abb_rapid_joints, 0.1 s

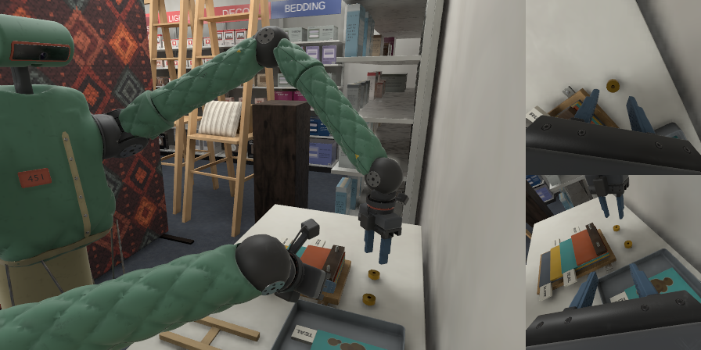R joints 77 20 -80 87 -73 47 -38, 830 211 129, -3 81 -59, 100 3 -1, 57. L joints -51 146 13 88 -43 48 70, 850 477 74, 0 -1 -100, 85 -52 1, 50. Torso joints 640. Camera 1125 -296 530, -61 73 -30, 77 64 -1
T_ROB_R: MoveAbsJ [77.2,20.3,-80.3,86.6,-72.8,47.3,-37.8], vmax, fine, tool0;
T_ROB_R: g_MoveTo 57.1;
T_ROB_L: MoveAbsJ [-50.8,146.1,13.0,87.5,-42.7,48.3,70.5], vmax, fine, tool0;
T_ROB_L: g_MoveTo 49.6;
Set_torso [640.2];

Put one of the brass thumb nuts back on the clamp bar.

T_ROB_R: MoveAbsJ [77.3,20.3,-80.4,86.7,-72.8,47.3,-37.7], vmax, fine, tool0;
T_ROB_L: MoveAbsJ [-53.9,143.7,16.6,87.0,-48.2,49.1,75.3], vmax, fine, tool0;
T_ROB_L: g_MoveTo 48.8;
